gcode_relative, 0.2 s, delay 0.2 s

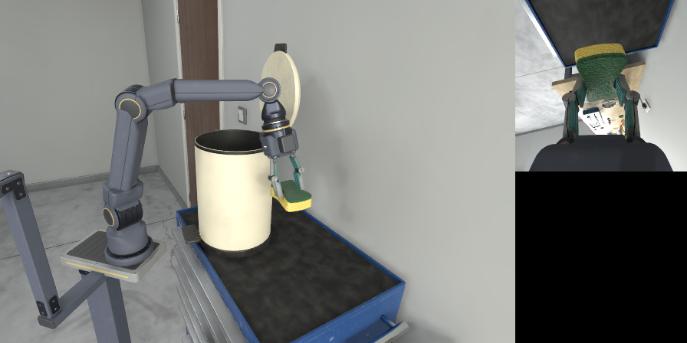R 562 32 297, 28 -9 -95, 76 62 17, 45. Camera 645 -592 589, -23 90 -38, 96 26 3

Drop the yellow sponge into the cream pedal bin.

G91 G1 X-15.8 Y13.4 Z27.7 A-0.4 B-0.8 C8.0 S43.9
